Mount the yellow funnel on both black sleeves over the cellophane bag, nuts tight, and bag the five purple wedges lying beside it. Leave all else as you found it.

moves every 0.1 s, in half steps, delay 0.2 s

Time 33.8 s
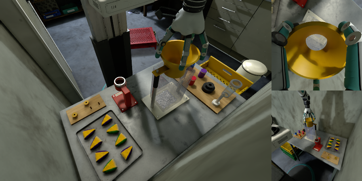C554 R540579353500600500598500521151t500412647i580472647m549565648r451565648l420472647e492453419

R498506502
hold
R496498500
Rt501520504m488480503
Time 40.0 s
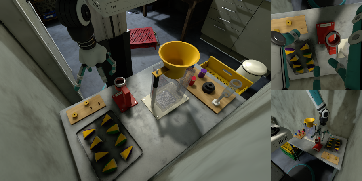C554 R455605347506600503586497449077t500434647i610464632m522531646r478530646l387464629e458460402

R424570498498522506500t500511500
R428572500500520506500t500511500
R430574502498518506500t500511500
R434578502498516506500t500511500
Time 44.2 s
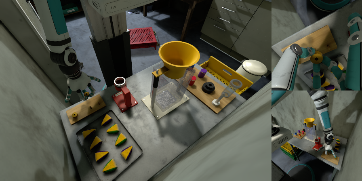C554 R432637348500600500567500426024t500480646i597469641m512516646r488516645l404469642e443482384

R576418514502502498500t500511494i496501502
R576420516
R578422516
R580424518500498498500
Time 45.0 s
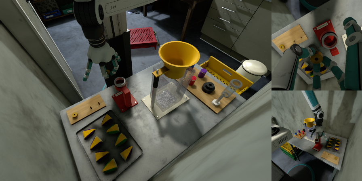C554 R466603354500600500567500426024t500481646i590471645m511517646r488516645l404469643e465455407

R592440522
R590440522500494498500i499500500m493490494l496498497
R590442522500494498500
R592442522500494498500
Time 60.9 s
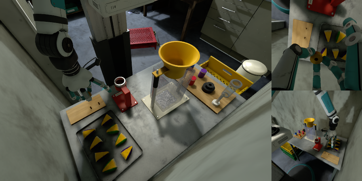C554 R446611329502600501489501401023t500480645i590471645m511515646r488516646l406469644e456469392

R584432512500484498500
R584434514500484498500
R584434512500484500500
R586436512502484500500
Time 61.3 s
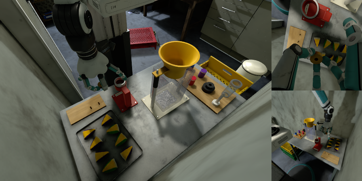C554 R465597332502600501500501400023t500480645i590471645m511515646r488516646l406469644e465460401

R586436514502486498500
R586438514500486498500
R588444514498486500500
R596456514498486500500
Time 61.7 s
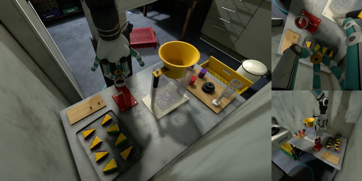C554 R486581335502600502513501401023t500480645i590471645m511515646r488516646l406469644e474453412

R598472516498488502500
R590494516500490502500
R578514516500492500500
R556528514
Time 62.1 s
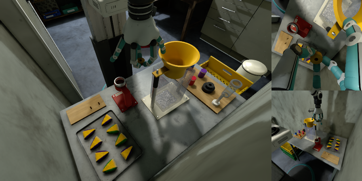C554 R504574337500600500522500402023t500480645i590471645m511515646r488516646l406469644e479452416

R534532510
R514522506500500500500
hold
hold
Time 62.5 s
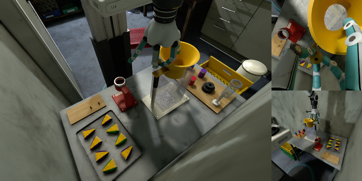C554 R518579340500600500525500403023t500480645i590471645m511515646r488516646l406469644e485454414

hold
hold
hold
R496498500
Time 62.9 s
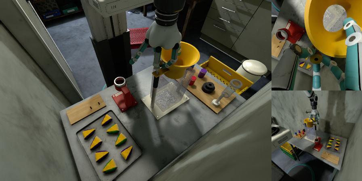C554 R518580340500600500525500403023t500480645i590471645m511515646r488516646l406469644e486454413

hold
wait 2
R498500502
R498504502
R498508502
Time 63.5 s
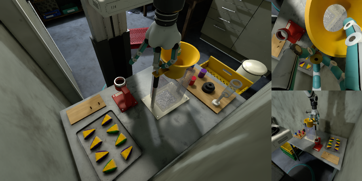C554 R518580340500600500525500403023t500480645i590471645m511515646r488516646l406469644e486454413

R498508502
R498506504
R498506504
R498508502
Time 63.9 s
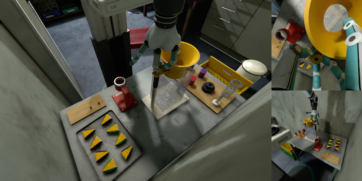C554 R518582340500600501525501403023t500480645i590471645m511515646r488516646l406469644e486455412

R498510500
R498510500
R498510502
R498508502
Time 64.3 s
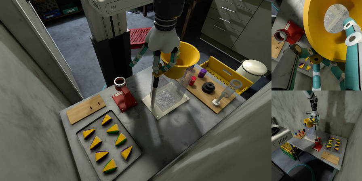C554 R518584340500600500525500403023t500480645i590471645m511515646r488516646l406469644e487456411

R498508502
R498508502
R498510502
R498508502
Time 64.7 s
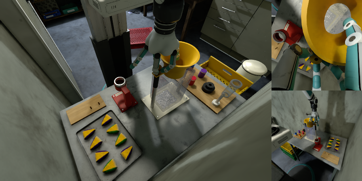C554 R518586340500600500525501403023t500480645i590471645m511515646r488516646l406469644e487456410

R498508502
R498506502
R496504502
R496502502
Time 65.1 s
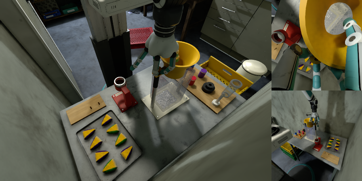C554 R518589340500600500525500403023t500481645i590471645m511515646r488516646l406469644e487457409

R498502502
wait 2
R498502502t500505498m496495498r503496498l497499498
R498504502t500501500m500499500r501500500l499500500
Rt500499500m500501500r500501500
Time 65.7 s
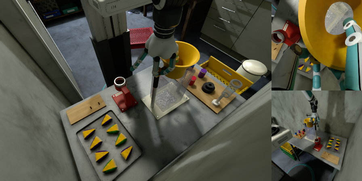C554 R518589340500600500525500403024t500480646i590471645m512515646r488517646l406469644e488458409

Rm501501500r500501500
Rt500499500r499501500
R496496502t500499500i502499499m501501500
R496476500t500494500i505498497m504506500r497504500l496499497
R494456500i513496492m504507500r497504500l490497493
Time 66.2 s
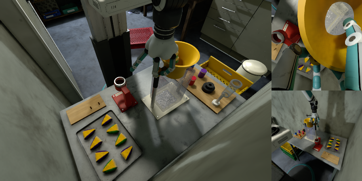C554 R518590340500600500525501403027t500479646i590471645m513517646r487518646l405469643e488458408

R490438498498500500500i515495491m503505500l487496490
R490432496i515495490m501502500l488496490
R502440504496500502500t500499501i510496492l491497493
R520454516490498506500i506498495l494498495
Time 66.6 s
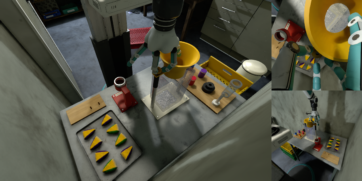C554 R517582340500600500525500403038t500473646i601467639m516522646r484522646l397466638e485455413

R544468534484498512500i504499496
R566476552478496514500i503499497
R580484560474494516500
R584490564474494516500
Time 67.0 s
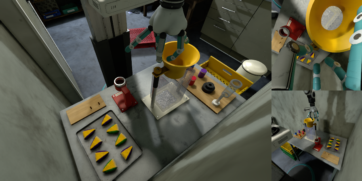C554 R522572343495600493526494404040t500472647i611464631m517523646r484522646l388463630e485450421

R584496564474494516500
R584500564472494516500
R582508562470492516500
R580518560470492514500
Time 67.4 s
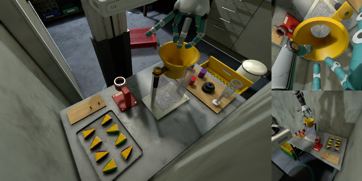C554 R540569356484595473532479408040t500472647i612463630m517523646r484522646l388463629e492449430

R576536554468490514500
R570554546466490516500
R564570540464488516500
R562578536464486514500
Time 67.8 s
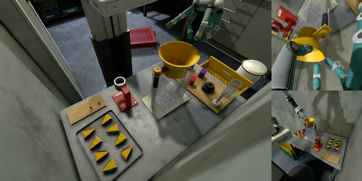C554 R558573368475583450542463417040t500472647i612463630m517523646r484522646l388463630e506453434

R556582530464484514500
R550584524464482514500
R540578514468482512500
R528566504474484510500
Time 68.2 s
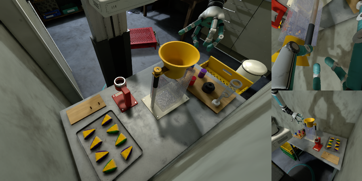C554 R572589375472563428555449434040t500472647i612463630m517523646r484522646l388463630e529469437

R506546488482488508500
R486528476490494506500
R468512462496498502500
R464504450498498500500
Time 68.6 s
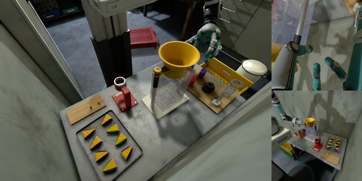C554 R579604375476545414566442452040t500472647i612463629m517523646r484522646l388463630e543487440

R502498434
R544498428
R552498460
R548496490l504508507
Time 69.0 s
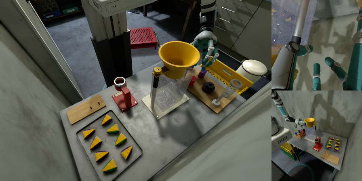C554 R577606363477543413567442453040t500472647i612463630m517523646r484522646l385459626e543491431

R544500502l502511507
R542500508l506514510
R544500516l507516512
R538500524l508516512
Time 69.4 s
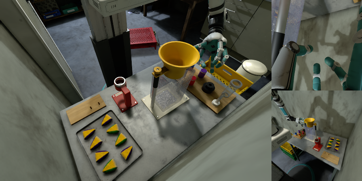C554 R583605363474541412564439453040t500472647i612463629m517523646r484522646l380452618e545495433

R490498542l508514511
R436498558l504503505
R410494520l500496500
R416496466l499494498
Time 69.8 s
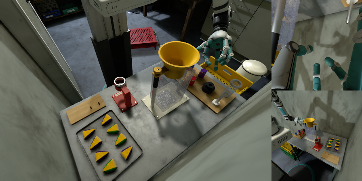C554 R589606368476542413566441454040t500472647i612463629m517523646r484522646l388468630e546495437

R474500428l499496498
R536500424
R554500458l499499499
R550498488l504506506
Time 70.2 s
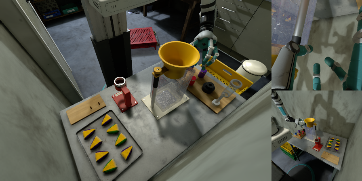C554 R575605365478543413567442454040t500472647i612463629m517523646r484522646l388464630e542489433

R544500502l506510509
R544500508l507511511
R544498518l508513513
R536500526l508514514
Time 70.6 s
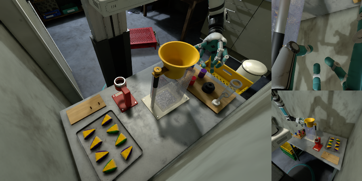C554 R584605363475541412564439453040t500472647i612463629m517523646r484522646l380452617e545495433

R490500544l509514513
R438498558l504506505
R410494520l500499500
R412496472l498496497
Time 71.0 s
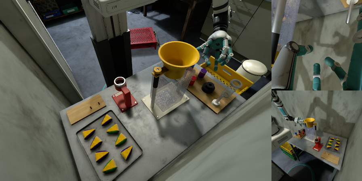C554 R589606369476542413566441453040t500472647i612463629m517523646r484522646l388466631e546495437

R444500464l498496497
R480500486
Rl497498497
hold
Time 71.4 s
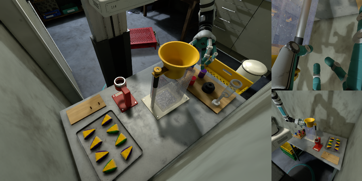C554 R573606368478543413567442454040t500472647i612463629m517523646r484522646l389465631e542488435

hold
Rl499500499
R496498498
R496496498
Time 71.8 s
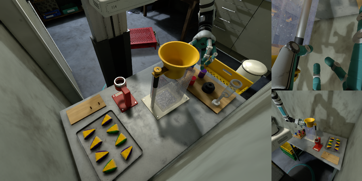C554 R573606368477543413567442454040t500472647i612463629m517523646r484522646l387463629e542488435

hold
hold
hold
R528500464
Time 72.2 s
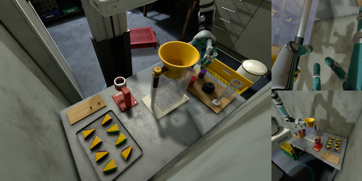C554 R573605367477543413567442454040t500472647i612463629m517523646r484522646l387464629e542488434

R556500436
R554500456
R548496490l506505508
R548500502l505508508
